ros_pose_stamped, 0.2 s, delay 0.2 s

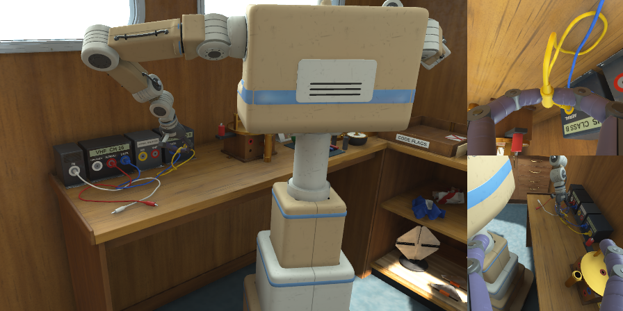R 319 -117 451, -26 86 -44, 93 34 11, 126, tips 0 -74 146, 0 74 147. L 313 386 101, 47 -21 -86, 41 91 0, 8, tips 0 15 129, 0 -10 130. Base. Camera -967 343 562, 93 -11 -35, -11 -99 2
right_pose: {position: {x: 0.3188, y: -0.1170, z: 0.4510}, orientation: {x: -0.461, y: -0.712, z: -0.341, w: 0.406}}
right_gripper: {position: 0.1261}
right_thumb: {thumb_x: 0.0000, thumb_y: -0.0744, thumb_z: 0.1461}
right_index: {index_x: 0.0000, index_y: 0.0736, index_z: 0.1467}
left_pose: {position: {x: 0.3132, y: 0.3855, z: 0.1014}, orientation: {x: 0.201, y: 0.943, z: -0.056, w: 0.260}}
left_gripper: {position: 0.0080}
left_thumb: {thumb_x: 0.0000, thumb_y: 0.0149, thumb_z: 0.1288}
left_index: {index_x: 0.0000, index_y: -0.0098, index_z: 0.1299}
base: {forward: 0.0000, left: 0.0000, turn_left: 0.000}

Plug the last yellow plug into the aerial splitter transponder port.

right_pose: {position: {x: 0.3187, y: -0.1172, z: 0.4510}, orientation: {x: -0.461, y: -0.711, z: -0.341, w: 0.406}}
left_pose: {position: {x: 0.3218, y: 0.4185, z: 0.0977}, orientation: {x: 0.057, y: 0.962, z: -0.014, w: 0.267}}
left_gripper: {position: 0.0000}
left_thumb: {thumb_x: 0.0000, thumb_y: 0.0063, thumb_z: 0.1239}
left_index: {index_x: 0.0000, index_y: 0.0042, index_z: 0.1200}
